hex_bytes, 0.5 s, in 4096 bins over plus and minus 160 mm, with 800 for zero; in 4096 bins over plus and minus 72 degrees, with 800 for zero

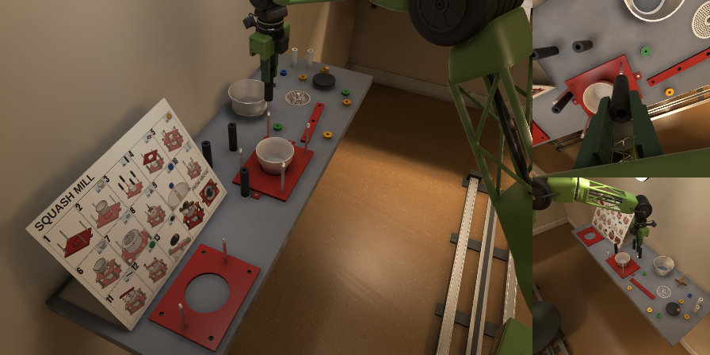R 14 628 966, 0 100 0, 57 0 82, 21. Base. Camera 855, 1 72 70, 100 -1 0

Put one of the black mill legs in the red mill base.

7F880190B80C7F8800FFF800800800
